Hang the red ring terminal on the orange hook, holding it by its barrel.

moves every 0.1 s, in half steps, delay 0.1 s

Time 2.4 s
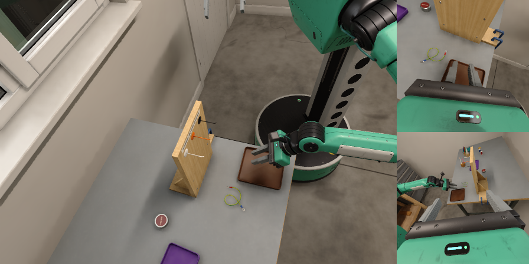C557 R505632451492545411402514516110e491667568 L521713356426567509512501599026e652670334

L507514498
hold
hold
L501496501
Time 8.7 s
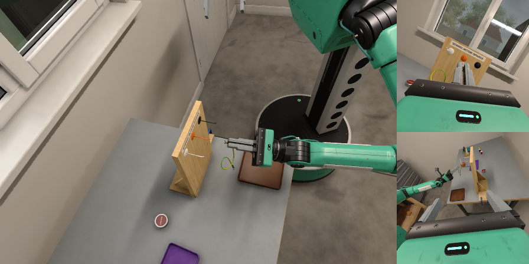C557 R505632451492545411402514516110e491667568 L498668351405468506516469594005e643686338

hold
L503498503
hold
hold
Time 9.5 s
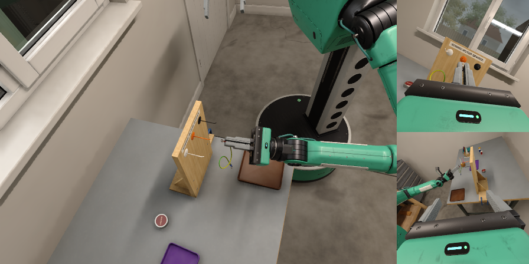C557 R505632451492545411402514516110e491667568 L497667351405468506516469594005e642686338

L477484500
L476484502500502500500
L480486503
L486492503
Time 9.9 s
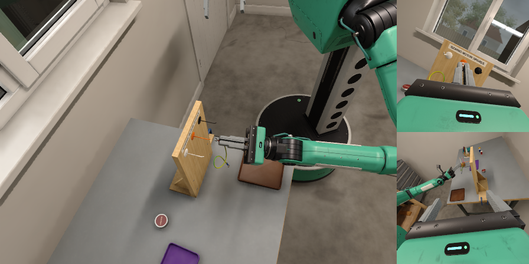C557 R505632451492545411402514516110e491667568 L492664350405468507517469594005e636689338

L493496504
hold
hold
hold
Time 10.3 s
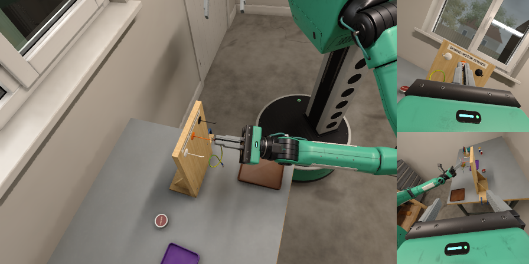C557 R505632451492545411402514516110e491667568 L491664351405468507517469594005e635690339

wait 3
L503498503
hold
hold
L499498504
L494498506
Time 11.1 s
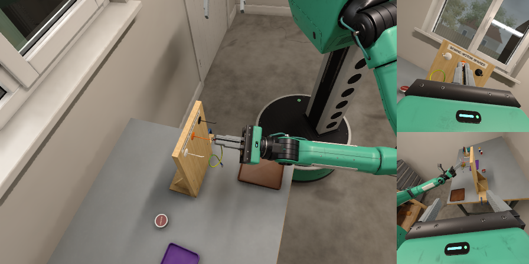C557 R505632451492545411402514516110e491667568 L491664351405468507517469594005e635690339

L492498506
L492500506499498504500
L494502506502496513500
L496502507503494520500
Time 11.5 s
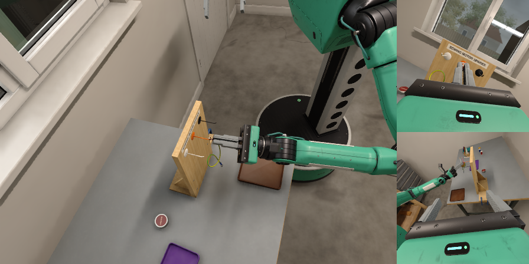C557 R505632451492545411402514516110e491667568 L489665351406466506517470594005e632692340

L496502504505492521500
L496502504503492523500
L494502506503492523500
L496502507505494524500
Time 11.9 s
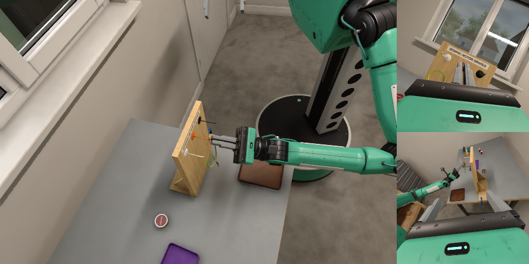C557 R505632451492545411402514516110e491667568 L488666352413451500516470594005e628699344

L493500507505492527500
L492500509505492527500
L489498509503492523500
L487498510502494516500
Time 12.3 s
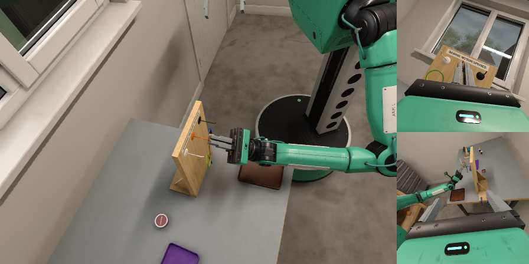C557 R504632451492545411402514516110e491667568 L486667352423436493517469594005e620706350

L486498509
L485496510500500503500
hold
hold
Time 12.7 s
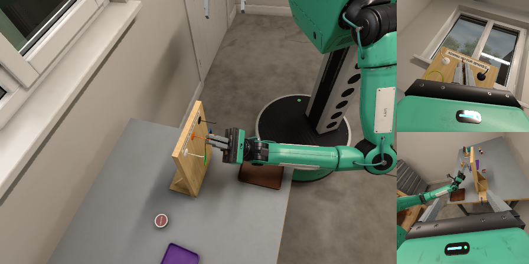C557 R505632451492545411402514516110e491667568 L485667353428431490516469594005e616708352

hold
hold
L492498506500500503500
L497500503500500508500
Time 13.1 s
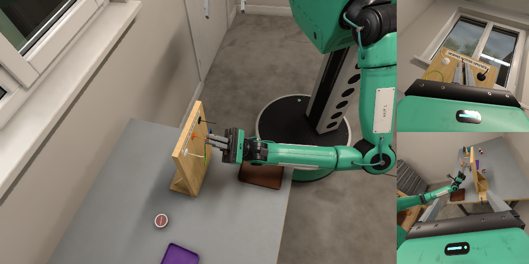C557 R505632451492545411402514516110e492667568 L484667353429430489516469594005e615709353

L499500501500500506500
L503500500
L501498501
hold
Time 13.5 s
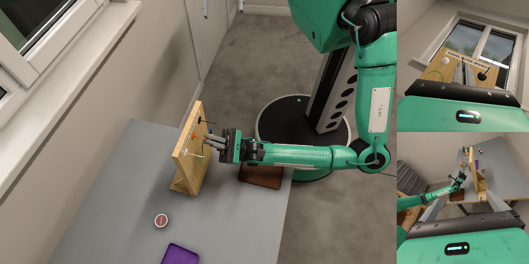C557 R504632452492545411402514516110e491667568 L483667353432428489517469594005e613709353

hold
hold
L499498504
L500498503499500501540
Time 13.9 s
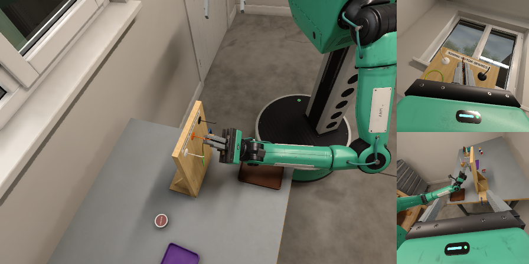C557 R505632451492545411402514516110e491667568 L483667353432428488517469594005e613709353

L501498501499500501540
L501498501500500500540
L501496501500500500522
hold
